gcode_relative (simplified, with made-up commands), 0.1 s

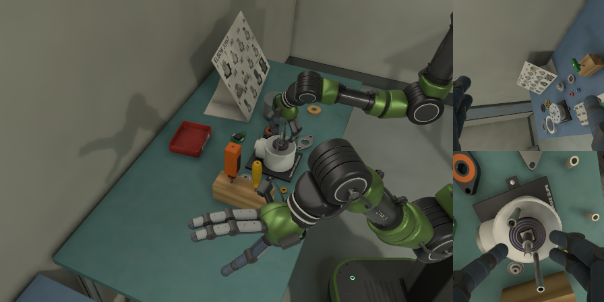R 512 -283 961, -1 1 -100, -78 63 2, 47, tips 0 -32 145, 12 32 146, -12 32 146. L 717 391 1312, 92 25 -32, -31 -8 -95, 126, tips 0 75 145, 12 -74 147, -12 -74 147. Base. Camera 698 749 1888, 0 -72 -70, -100 -1 0

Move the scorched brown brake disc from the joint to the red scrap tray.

T1 G91 G1 X-0.2 Y-0.1 Z-7.0 A0.0 B0.0 C0.0 S48.8
T1 M100 (middle) 0.0 0.3 -0.9
